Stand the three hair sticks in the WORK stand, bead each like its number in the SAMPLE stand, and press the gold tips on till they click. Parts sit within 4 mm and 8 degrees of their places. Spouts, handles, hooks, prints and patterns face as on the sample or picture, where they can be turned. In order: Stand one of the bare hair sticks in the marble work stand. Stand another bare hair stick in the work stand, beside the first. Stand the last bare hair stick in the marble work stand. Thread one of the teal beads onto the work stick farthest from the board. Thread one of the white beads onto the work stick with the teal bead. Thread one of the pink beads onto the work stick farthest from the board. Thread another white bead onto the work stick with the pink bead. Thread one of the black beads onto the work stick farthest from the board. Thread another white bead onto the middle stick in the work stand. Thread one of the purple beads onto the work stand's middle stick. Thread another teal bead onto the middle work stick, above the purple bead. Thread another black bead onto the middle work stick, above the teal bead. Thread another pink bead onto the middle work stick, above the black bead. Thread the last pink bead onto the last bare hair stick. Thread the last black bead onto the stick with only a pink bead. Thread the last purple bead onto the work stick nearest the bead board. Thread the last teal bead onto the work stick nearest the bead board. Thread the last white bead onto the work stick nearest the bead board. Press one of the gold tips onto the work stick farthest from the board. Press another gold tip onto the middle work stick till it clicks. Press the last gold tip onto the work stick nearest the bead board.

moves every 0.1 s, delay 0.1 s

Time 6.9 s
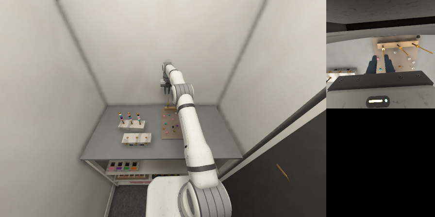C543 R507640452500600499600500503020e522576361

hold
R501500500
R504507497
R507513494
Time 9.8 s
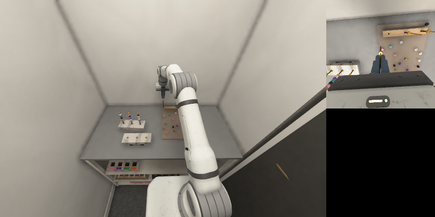C543 R495640432501600500600499503002e516552345

R463499460
R464500460
R464500460
R464499460
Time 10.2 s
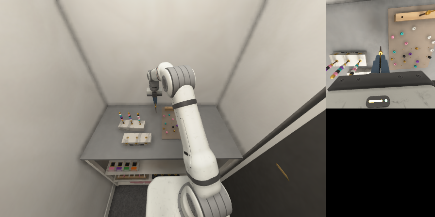C543 R479640415501600500600499503002e510543334

R464499460
R464500460
R464500461
R464499461500499501500
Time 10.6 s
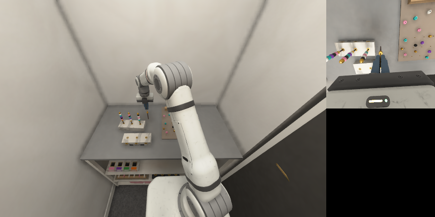C543 R464640398501600500600499503002e504538325

R464499460
R464499460
R464500460
R464500461
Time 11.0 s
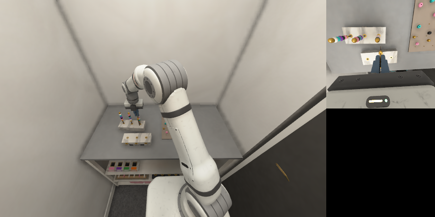C543 R449640381500600501600500503002e498535316

R466501462
R469502466
R478506475
R487508485
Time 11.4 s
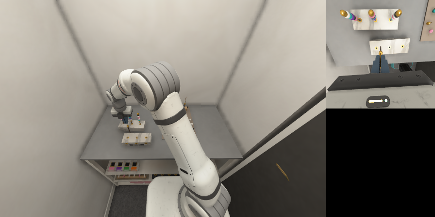C543 R435641365500600501600500503002e493534310

R495506494
hold
R500500500
hold
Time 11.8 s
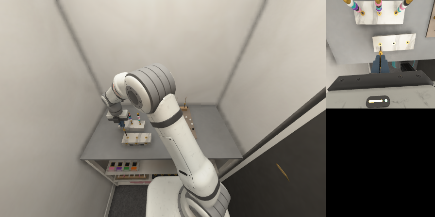C543 R433643363500600500600500503002e492535310

R500501500
R499508502
R498514503
R498515503
R499511501
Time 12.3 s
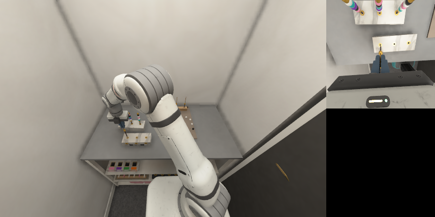C543 R433647364500600500600500503002e490537312

R500509500
R500509500
R500513500
R500517500
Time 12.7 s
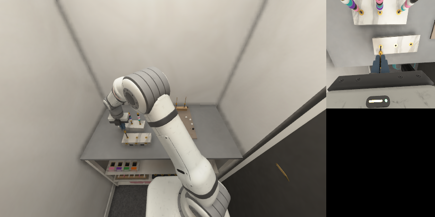C543 R432651364500600500600500503002e488539313

R500519500
R500518500
R501511499
hold
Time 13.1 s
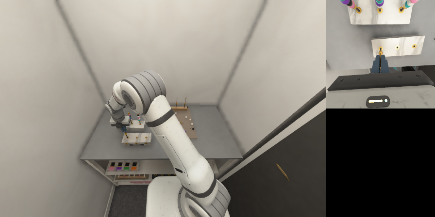C543 R432659364500600500600500503002e486541316

hold
R500500500
R500500500499500500517
hold
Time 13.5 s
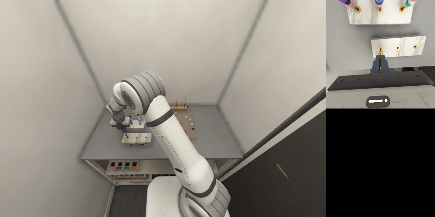C543 R433659364500600500600500503002e486541316

hold
hold
R500500500
hold
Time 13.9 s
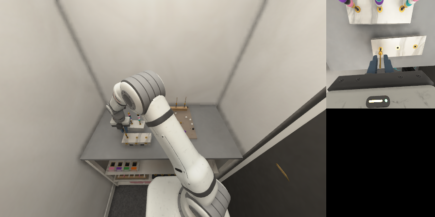C543 R433659364500600500600500503019e486541316

R500497500
R500485500
R501472501
R505463504
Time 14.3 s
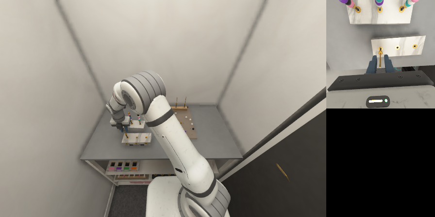C543 R433655364500600500600500503019e488539314

R512462510
R524473521
R536486531
R543494537
